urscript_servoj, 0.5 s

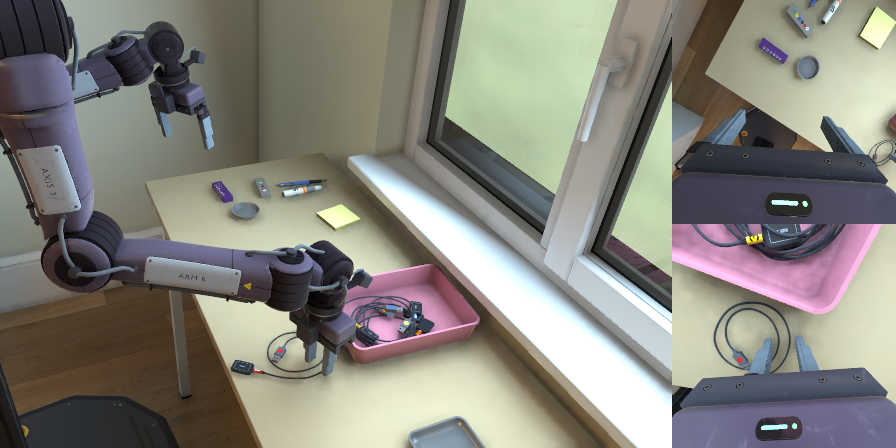R joints 1 5 27 81 -33 -83 -8, 417 -385 21, 0 0 -100, 23 -97 0, 32. L joints -8 7 -17 125 9 -106 35, 400 151 215, 15 -1 -99, 42 -90 8, 110. Torso joints 868. Base. Camera -9 -1004 822, 48 68 -56, 84 -54 7
servoj([0.0132, 0.0893, 0.4675, 1.4117, -0.5753, -1.4411, -0.1351]) # right
rq_move(181) # right
servoj([-0.1451, 0.1300, -0.3009, 2.1760, 0.1594, -1.8481, 0.6140]) # left
rq_move(0) # left
set_torso([0.868])
set_base([0.000, 0.000, 0.0000])

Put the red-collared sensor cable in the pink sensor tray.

servoj([0.0154, 0.1032, 0.4528, 1.3787, -0.5659, -1.4156, -0.1347]) # right
rq_move(255) # right
set_base([0.000, 0.000, 0.0004])
